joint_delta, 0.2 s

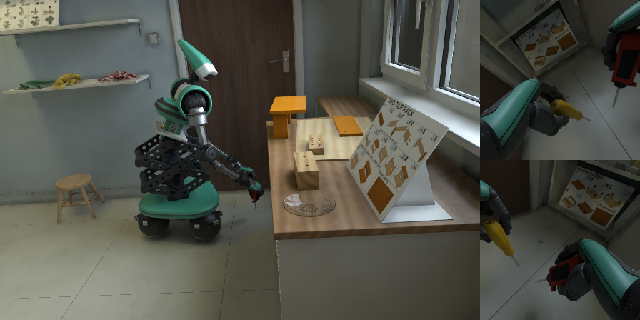R joints 28 13 -35 56 -12 -4 60, 482 -90 197, 5 38 -92, 100 -2 5, 33, tips -4 20 122, 21 64 124, 6 72 125, -12 78 122, -27 68 109. L joints 32 13 -39 56 3 -4 24, 505 71 209, 11 -19 -98, -93 33 -16, 16, tips 15 -31 123, 24 -65 126, 5 -58 124, -10 -43 56, -22 -42 50. Torso joints 23. Base. Camera -127 -2194 1291, 23 91 -36, 96 -28 -9

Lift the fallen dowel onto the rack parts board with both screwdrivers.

R499501500504499498500485t516549480i498479491m499484494r501492499l500500500 L499500501501500500500485t506457477i495535481m501514492r500500500l501500501 B517502500
